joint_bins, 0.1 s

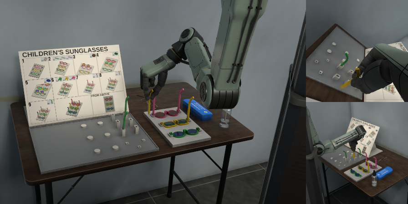R joints 61 5 101 44 -101 -87, 399 -280 158, 14 -3 -99, 82 56 10, 0, tips 19 47 148, 22 64 150, 8 54 76, -13 51 68. Torso joints 725. Base. Camera 8 897 722, 27 -86 -43, -94 -33 6

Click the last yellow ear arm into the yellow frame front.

134 131 119 128 128 119 0 128 128 128 128 128 128 128 128 128 128 128 128 128 128 128 128
